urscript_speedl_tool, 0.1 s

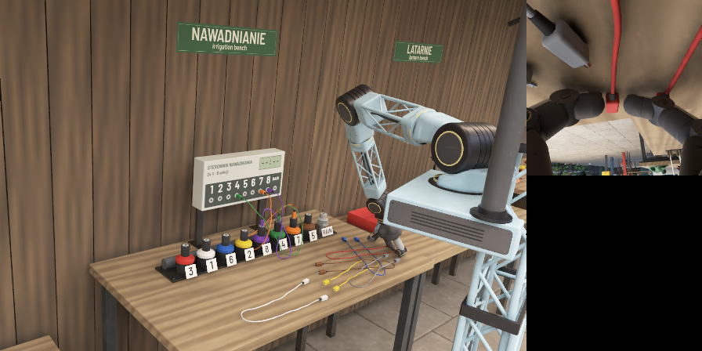R 642 859 1966, 44 86 24, -36 -7 93, 18, tips 0 -22 158, 30 125 157, 0 19 160, -30 125 157. Camera 868, 2 28 96, 100 -8 0

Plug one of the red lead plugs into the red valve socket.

speedl(in_tool([0.000, 0.000, 0.000, 0.00, 0.00, 0.00]), a=5)
rq_move(237)
set_thumb([0.000, 0.000, 0.000])
set_index([0.000, 0.000, 0.000])
set_middle([0.000, -0.015, 0.000])
set_ring([0.000, 0.000, 0.000])
